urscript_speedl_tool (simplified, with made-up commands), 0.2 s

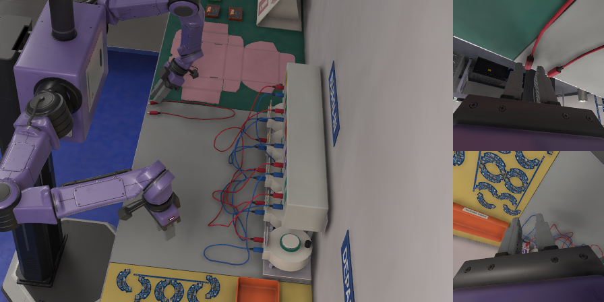R -34 1297 1031, 14 98 11, -59 0 81, 26. L -111 1495 1787, -52 83 -20, 35 0 -94, 23. Base. Camera 2329, 6 70 71, 100 -9 0

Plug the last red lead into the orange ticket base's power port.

right: speedl(in_tool([0.000, 0.000, 0.000, 0.00, 0.00, 0.00]), a=5)
right: rq_move(185)
left: speedl(in_tool([0.018, 0.000, 0.031, 0.00, 0.00, 0.00]), a=5)
left: rq_move(193)
set_base([0.000, 0.000, 0.00])
